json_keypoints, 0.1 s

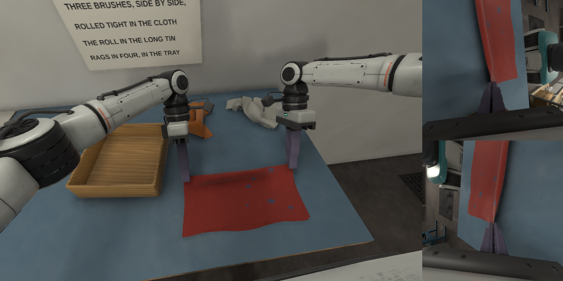R 413 -309 37, -55 2 -83, 83 -3 -55, 2. L 425 11 37, -56 2 -83, -83 3 56, 2. Base. Head -10 50. Camera 146 -14 520, 63 -11 -77, -18 -98 0
{"right": {"points": [479.3, -311.8, 137.3, 403.6, -308.5, 43.6, 422.2, -309.2, 31.2]}, "left": {"points": [491.5, 8.8, 136.8, 415.4, 11.3, 43.4, 434.0, 10.5, 30.9]}, "base": [0.0, 0.0, 0.000], "head": [-0.177, 0.871]}

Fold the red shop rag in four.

{"right": {"points": [489.5, -311.8, 127.9, 412.3, -308.7, 35.4, 431.7, -309.5, 22.1]}, "left": {"points": [502.0, 8.1, 127.9, 424.6, 10.9, 35.4, 444.2, 10.1, 22.1]}, "head": [-0.179, 0.871]}
